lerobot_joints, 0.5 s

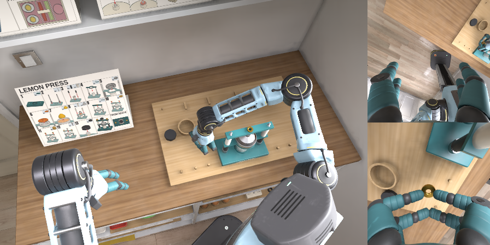R joints 108 43 -121 109 -82 65 71, 449 -156 971, 1 5 -100, -98 17 0, 13, tips 18 -15 108, 19 15 108, -19 7 108, -19 -6 108. L joints 160 36 -129 74 -42 115 -60, 412 262 1386, 0 0 -100, 0 -100 0, 112, tips 19 66 131, 19 -66 131, -19 -66 131, -19 66 131. Torso joints 757. Base. Camera 173 210 2047, 33 -32 -89, -69 -72 0
{"right_j1.pos": 108.2, "right_j2.pos": 42.8, "right_j3.pos": -120.9, "right_j4.pos": 108.9, "right_j5.pos": -82.0, "right_j6.pos": 65.4, "right_j7.pos": 71.0, "right_grip.pos": 12, "right_thumb_x.pos": 18.3, "right_thumb_y.pos": -15.0, "right_thumb_z.pos": 108.5, "right_index_x.pos": 18.6, "right_index_y.pos": 14.7, "right_index_z.pos": 108.3, "right_middle_x.pos": -18.6, "right_middle_y.pos": 6.8, "right_middle_z.pos": 108.1, "right_ring_x.pos": -18.6, "right_ring_y.pos": -5.7, "right_ring_z.pos": 108.3, "left_j1.pos": 160.1, "left_j2.pos": 35.5, "left_j3.pos": -128.6, "left_j4.pos": 73.9, "left_j5.pos": -41.9, "left_j6.pos": 114.7, "left_j7.pos": -60.3, "left_grip.pos": 100, "left_thumb_x.pos": 18.6, "left_thumb_y.pos": 66.1, "left_thumb_z.pos": 131.1, "left_index_x.pos": 18.6, "left_index_y.pos": -66.1, "left_index_z.pos": 131.0, "left_middle_x.pos": -18.6, "left_middle_y.pos": -66.1, "left_middle_z.pos": 131.0, "left_ring_x.pos": -18.6, "left_ring_y.pos": 66.1, "left_ring_z.pos": 131.0, "t1.pos": 757.0, "forward.pos": 0.0, "left.pos": 0.0, "turn_left.pos": 0.0}

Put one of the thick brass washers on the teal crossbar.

{"right_j1.pos": 119.5, "right_j2.pos": 48.3, "right_j3.pos": -115.1, "right_j4.pos": 112.9, "right_j5.pos": -72.7, "right_j6.pos": 77.6, "right_j7.pos": 77.3, "right_grip.pos": 0, "right_thumb_x.pos": 18.3, "right_thumb_y.pos": -14.3, "right_thumb_z.pos": 107.6, "right_index_x.pos": 18.6, "right_index_y.pos": 12.3, "right_index_z.pos": 107.2, "right_middle_x.pos": -18.6, "right_middle_y.pos": 4.7, "right_middle_z.pos": 106.6, "right_ring_x.pos": -18.6, "right_ring_y.pos": -2.9, "right_ring_z.pos": 106.4, "left_j1.pos": 160.1, "left_j2.pos": 35.5, "left_j3.pos": -128.6, "left_j4.pos": 73.9, "left_j5.pos": -42.0, "left_j6.pos": 114.7, "left_j7.pos": -60.3, "left_grip.pos": 100, "left_thumb_x.pos": 18.6, "left_thumb_y.pos": 66.1, "left_thumb_z.pos": 131.1, "left_index_x.pos": 18.6, "left_index_y.pos": -66.1, "left_index_z.pos": 131.0, "left_middle_x.pos": -18.6, "left_middle_y.pos": -66.1, "left_middle_z.pos": 131.0, "left_ring_x.pos": -18.6, "left_ring_y.pos": 66.1, "left_ring_z.pos": 131.0, "t1.pos": 757.0, "forward.pos": 0.0, "left.pos": 0.0, "turn_left.pos": 0.0}
